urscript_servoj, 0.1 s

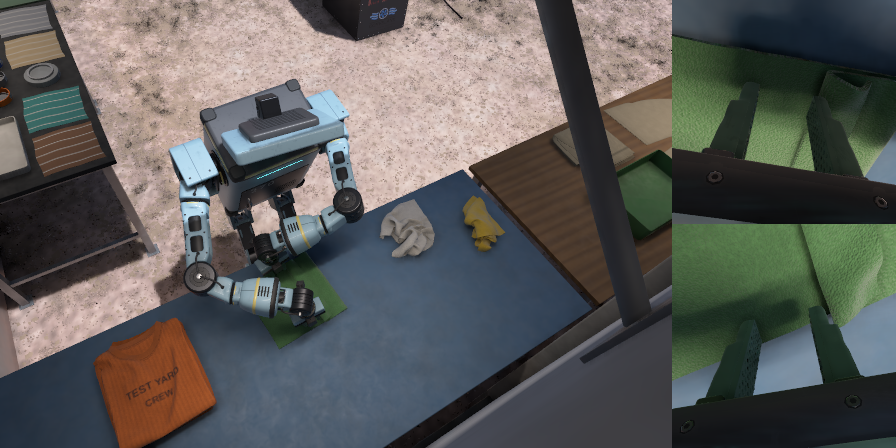R joints 93 26 -83 81 80 -77 59, 547 -104 841, -1 19 -98, 10 98 19, 38. L joints 105 -14 -107 88 87 -85 107, 319 -113 841, -1 19 -98, -6 98 19, 38. Torso joints 442. Base. Camera 1047 -419 2323, -45 34 -83, 53 85 6
servoj([1.6274, 0.4624, -1.4504, 1.4131, 1.4029, -1.3477, 1.0265]) # right
rq_move(167) # right
servoj([1.8404, -0.2508, -1.8667, 1.5349, 1.5128, -1.4854, 1.8694]) # left
rq_move(167) # left
set_torso([0.442])
set_base([0.000, 0.000, 0.0000])

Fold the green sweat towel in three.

servoj([1.6605, 0.4568, -1.4760, 1.4248, 1.3765, -1.4048, 1.0317]) # right
servoj([1.8454, -0.2294, -1.8382, 1.5733, 1.4800, -1.4405, 1.8882]) # left
set_base([0.000, 0.000, 0.0001])
